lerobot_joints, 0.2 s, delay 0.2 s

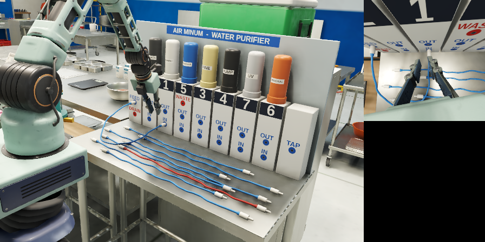R joints -14 36 0 107 -5 8 5, 627 148 130, 47 11 -87, 24 -97 1, 23. Torso joints 440. Base. Camera -316 -682 563, 76 55 -36, 60 -80 5
{"j1.pos": -14.4, "j2.pos": 36.5, "j3.pos": -0.2, "j4.pos": 106.6, "j5.pos": -5.2, "j6.pos": 7.9, "j7.pos": 5.3, "grip.pos": 16, "t1.pos": 439.9, "forward.pos": 0.0, "left.pos": 0.0, "turn_left.pos": 0.0}

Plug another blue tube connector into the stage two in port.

{"j1.pos": 4.6, "j2.pos": 34.5, "j3.pos": 20.8, "j4.pos": 107.3, "j5.pos": -10.2, "j6.pos": 13.8, "j7.pos": -13.4, "grip.pos": 16, "t1.pos": 439.9, "forward.pos": 0.1, "left.pos": 0.0, "turn_left.pos": 0.0}
